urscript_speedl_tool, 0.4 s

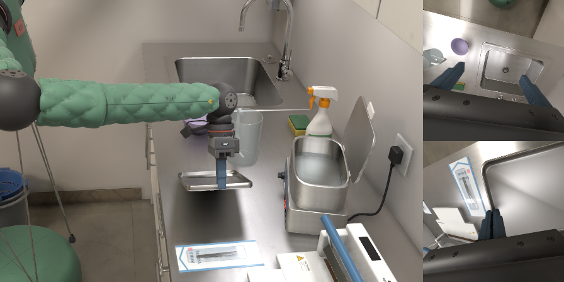R 67 778 1104, 7 91 -41, -15 41 90, 3. L -95 450 1744, 0 100 0, -16 0 99, 110. Camera 1797, 3 51 86, 100 -5 0

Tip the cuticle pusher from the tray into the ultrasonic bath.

speedl(in_tool([0.001, -0.009, -0.131, 0.41, 0.01, 0.00]), a=5) # right
rq_move(254) # right
speedl(in_tool([0.001, 0.001, 0.000, 0.00, 0.00, 0.00]), a=5) # left
rq_move(0) # left
